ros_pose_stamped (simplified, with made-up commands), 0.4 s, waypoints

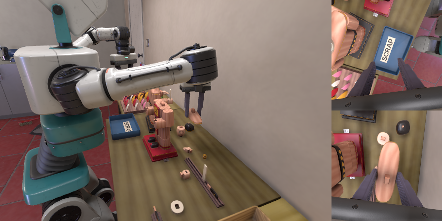R 525 -167 172, 1 0 -100, 92 -38 1, 50. L 328 150 255, 0 0 -100, -97 -24 0, 57. Base. Camera -1 -704 518, 52 75 -41, 83 -56 1
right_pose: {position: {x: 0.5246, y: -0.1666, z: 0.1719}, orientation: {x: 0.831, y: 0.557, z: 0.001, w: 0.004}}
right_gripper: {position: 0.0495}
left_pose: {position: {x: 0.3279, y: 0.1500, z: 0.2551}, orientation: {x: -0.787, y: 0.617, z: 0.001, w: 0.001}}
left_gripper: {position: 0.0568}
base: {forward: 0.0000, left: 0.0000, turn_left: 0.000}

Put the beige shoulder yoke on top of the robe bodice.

right_pose: {position: {x: 0.4320, y: -0.1238, z: 0.2736}, orientation: {x: 0.796, y: 0.606, z: -0.003, w: 0.000}}
right_gripper: {position: 0.0397}
left_pose: {position: {x: 0.3277, y: 0.1499, z: 0.2552}, orientation: {x: -0.787, y: 0.617, z: -0.001, w: 0.003}}
base: {forward: 0.0000, left: -0.0001, turn_left: 0.000}
